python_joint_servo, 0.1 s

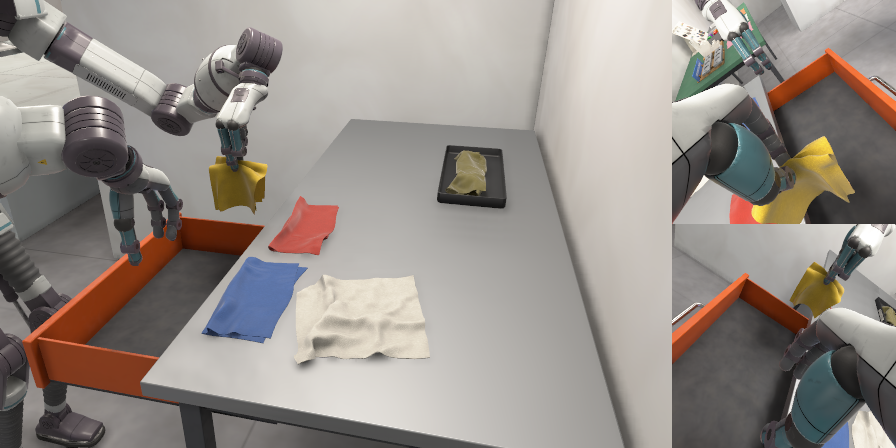R joints 88 57 -76 93 112 -69 -63, 676 -255 994, -1 1 -100, -1 100 1, 70, tips 21 13 153, 30 103 155, 5 103 154. L joints 62 26 -30 95 76 -96 -46, 693 93 1018, 0 -1 -100, -1 100 -1, 0, tips 22 -50 152, 24 -70 154, 9 -56 79. Torso joints 515. Base. Camera 1188 -982 1435, -22 87 -44, 97 24 0
right.servo_j([1.538, 0.996, -1.318, 1.623, 1.958, -1.207, -1.093])
right.gripper.move(0.070)
right.move_thumb(0.021, 0.013, 0.153)
right.move_index(0.030, 0.103, 0.155)
right.move_middle(0.005, 0.103, 0.154)
left.servo_j([1.090, 0.459, -0.517, 1.662, 1.332, -1.680, -0.795])
left.gripper.move(0.000)
left.move_thumb(0.022, -0.050, 0.152)
left.move_index(0.024, -0.070, 0.154)
left.move_middle(0.009, -0.056, 0.079)
torso.move(0.515)
base.move(0.000, 0.000, 0.000)

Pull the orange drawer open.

right.servo_j([1.536, 1.002, -1.316, 1.626, 1.959, -1.208, -1.096])
left.servo_j([1.065, 0.464, -0.520, 1.669, 1.323, -1.663, -0.806])
left.move_thumb(0.023, -0.068, 0.145)
left.move_index(0.028, -0.052, 0.146)
